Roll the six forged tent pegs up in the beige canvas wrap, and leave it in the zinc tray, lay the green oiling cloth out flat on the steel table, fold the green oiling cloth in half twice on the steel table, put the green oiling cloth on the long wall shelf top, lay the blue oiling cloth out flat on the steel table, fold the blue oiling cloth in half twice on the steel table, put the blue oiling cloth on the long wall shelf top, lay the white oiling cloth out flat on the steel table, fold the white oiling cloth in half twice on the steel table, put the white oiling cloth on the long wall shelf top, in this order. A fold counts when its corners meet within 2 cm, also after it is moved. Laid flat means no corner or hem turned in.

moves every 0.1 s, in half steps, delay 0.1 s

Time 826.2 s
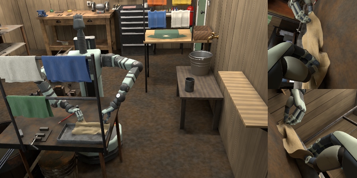C528 R396740585545570445557430458000t512536602i517548604m503545603r489544602e322672624 L440741579491592463595519523000t513457599i517452604m503453603r489451603e499672658

Rt504521489i500486494m501496498r500499500
R499500503 Lt503489494m500503499
Rm501495498 L501498502499500498500t500512506i499496502m500497503r500502500
Lt500508506i499499502m500500503r500506500
Lt500505504i499501501m500502502
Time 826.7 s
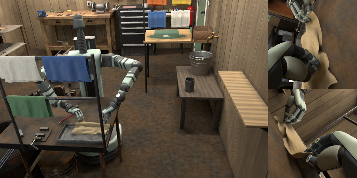C528 R396740585545571445558430457000t512538602i519546604m504546604r489543602e322671624 L440741579492592463596517523000t513464603i518451605m503452605r489456603e499672658

Rr500499500 L498498501t500498501i500504500m500505500r500506499
Lt500495500i500505500m500506500
Lt500495500i500505500m500505500
Li500506499m500506499
Li500507498
